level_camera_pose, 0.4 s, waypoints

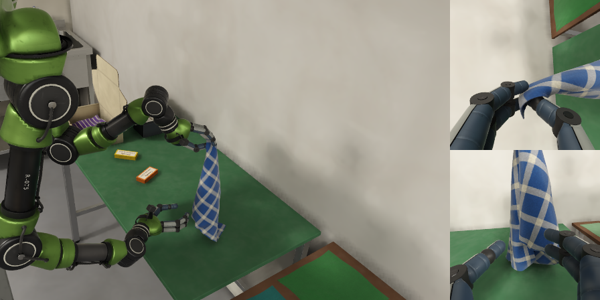R -77 918 1076, 78 1 63, 63 0 -78, 51, tips 0 -35 145, 12 33 147, -12 33 146. L 12 674 1145, 89 39 23, -38 92 -10, 0, tips 0 3 145, 12 -4 146, -12 -2 146. Base. Camera 1071, 4 52 85, 100 -9 0
R481729519578501563563500422051t500500500i500500500m500500500 L503668536589539523462592490000t500500500i500500500m500500500 B500500500

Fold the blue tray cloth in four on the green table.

R486730524585503553553500415052i500501500m500501500 Lt500472480i500524487m500523486
